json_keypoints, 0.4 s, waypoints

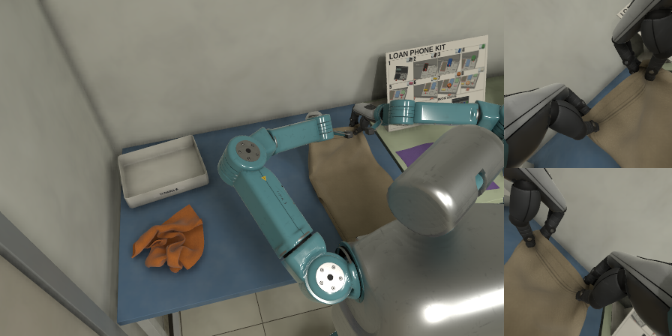R 630 -82 963, 21 10 -97, 97 14 22, 2, tips 17 34 125, 21 52 126, 3 50 126. L 634 56 962, 20 -11 -97, -97 14 -22, 0, tips 16 -36 124, 22 -51 126, 5 -49 125. Base. Camera -169 414 1781, 66 -11 -75, -23 -97 -6
{"right": {"points": [605.0, -94.5, 1079.5, 618.9, -83.8, 960.3, 640.5, -80.7, 965.1], "thumb": [16.9, 33.9, 124.5], "index": [21.2, 52.3, 126.2], "middle": [2.9, 50.2, 125.6]}, "left": {"points": [609.4, 68.6, 1079.0, 624.0, 57.0, 960.1, 643.4, 54.2, 964.4], "thumb": [15.8, -35.8, 124.5], "index": [21.6, -50.6, 125.7], "middle": [4.6, -49.0, 125.4]}, "base": [0.0, 0.0, 0.000]}

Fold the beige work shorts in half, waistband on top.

{"right": {"points": [602.5, -95.4, 1081.7, 617.7, -84.7, 962.8, 637.3, -82.0, 967.3], "thumb": [20.7, 74.2, 103.6], "index": [18.2, 24.7, 111.0], "middle": [5.5, 36.2, 117.4]}, "left": {"points": [606.8, 68.9, 1080.9, 621.9, 57.6, 961.9, 641.2, 54.7, 966.3], "thumb": [20.2, -74.4, 104.0], "index": [17.7, -23.7, 110.7], "middle": [5.1, -35.7, 117.5]}, "base": [-96.6, 0.0, 0.002]}
